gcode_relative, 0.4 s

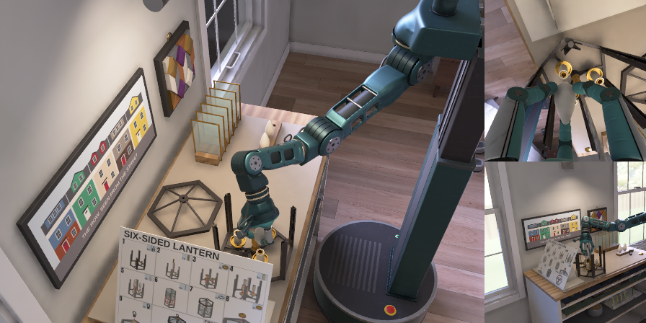R 392 505 1017, 2 -5 -100, 70 -72 5, 30, tips 0 -23 152, 19 11 152, -22 13 152. Base. Camera 174 1265 2116, 23 -66 -71, -95 -30 -3

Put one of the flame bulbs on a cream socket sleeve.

G91 G1 X-0.6 Y1.0 Z-18.3 A0.0 B0.0 C0.0 S15.2
M100 (middle) 1.0 0.0 0.0
